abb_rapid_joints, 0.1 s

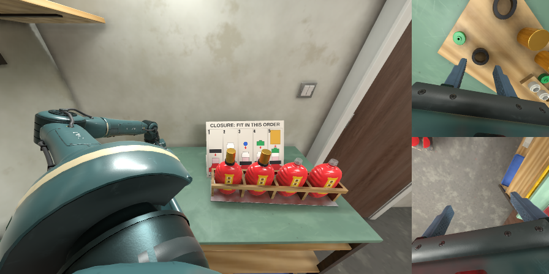R joints -22 125 34 115 -58 83 -140, 377 -299 343, 0 0 -100, 0 100 0, 110. L joints 83 112 -110 84 -84 64 -124, 174 675 79, 0 0 -100, -100 7 0, 52. Torso joints 437. Base. Head 56 32. Camera 79 74 586, 47 70 -54, 83 -56 0
T_ROB_R: MoveAbsJ [-22.3,125.0,33.9,114.9,-58.0,82.8,-140.1], vmax, fine, tool0;
T_ROB_R: g_MoveTo 110.0;
T_ROB_L: MoveAbsJ [83.0,112.4,-110.1,84.1,-83.7,63.8,-124.3], vmax, fine, tool0;
T_ROB_L: g_MoveTo 51.8;
Set_torso [437.1];
Set_base [0.0,0.0,0.0];
Set_head [56.0,32.4];

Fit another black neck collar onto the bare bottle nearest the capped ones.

T_ROB_R: MoveAbsJ [-22.4,125.1,33.9,114.8,-58.0,82.7,-140.1], vmax, fine, tool0;
T_ROB_L: MoveAbsJ [82.7,111.0,-112.3,83.2,-83.4,61.6,-124.0], vmax, fine, tool0;
Set_base [-0.1,0.1,0.0];
